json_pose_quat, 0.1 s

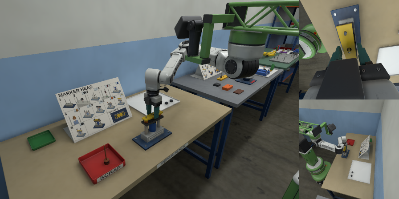R 609 287 964, 0 0 -100, 99 16 0, 48. Base. Camera -83 773 1484, 74 -50 -45, -56 -83 0
{"arm": {"position": [0.609, 0.287, 0.964], "rotation": [0.001, -0.649, -0.760, 0.000], "gripper": 0.048}, "base": [0.000, 0.000, 0.000]}

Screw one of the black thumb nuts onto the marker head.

{"arm": {"position": [0.609, 0.287, 0.977]}}
